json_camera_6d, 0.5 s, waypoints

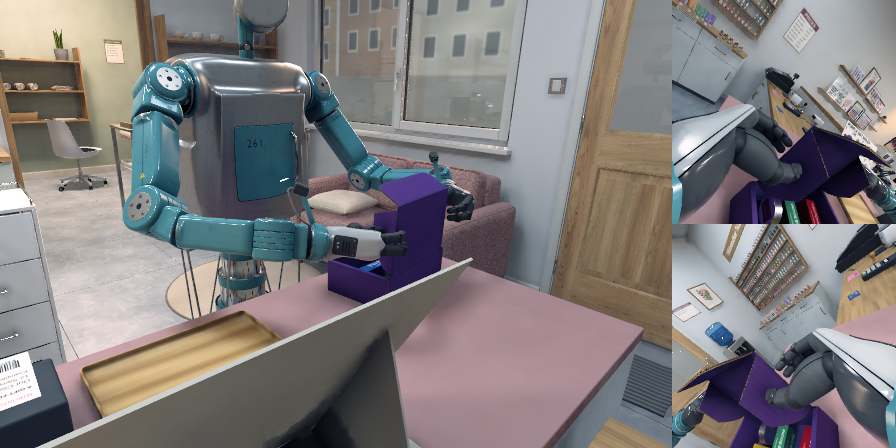R 100 20 798, 61 -10 78, 77 27 -57, 29, tips 15 22 124, 22 67 126, 4 67 125. L 241 -31 968, -63 36 -69, -78 -27 57, 28, tips 15 -24 124, 21 -66 125, 5 -68 125. Base. Camera 1223, 2 -95 -31
{"right": {"position": [0.100, 0.020, 0.798], "rotation": [0.150, -0.959, -0.241, 0.775, 0.266, -0.573], "gripper": 0.029, "thumb": [0.015, 0.022, 0.124], "index": [0.022, 0.067, 0.126], "middle": [0.004, 0.067, 0.125]}, "left": {"position": [0.241, -0.031, 0.968], "rotation": [-0.020, -0.896, -0.444, -0.776, -0.266, 0.571], "gripper": 0.028, "thumb": [0.015, -0.024, 0.124], "index": [0.021, -0.066, 0.125], "middle": [0.005, -0.068, 0.125]}, "base": [0.000, 0.000, 0.000]}

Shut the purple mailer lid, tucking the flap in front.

{"right": {"position": [0.118, 0.009, 0.832], "rotation": [0.150, -0.959, -0.242, 0.775, 0.266, -0.574], "gripper": 0.012, "thumb": [0.015, 0.032, 0.123], "index": [0.020, 0.055, 0.124], "middle": [0.004, 0.058, 0.124]}, "left": {"position": [0.211, -0.024, 0.943], "rotation": [-0.020, -0.896, -0.444, -0.777, -0.265, 0.571], "gripper": 0.010, "thumb": [0.015, -0.034, 0.123], "index": [0.021, -0.055, 0.124], "middle": [0.005, -0.058, 0.124]}, "base": [0.000, 0.000, 0.000]}
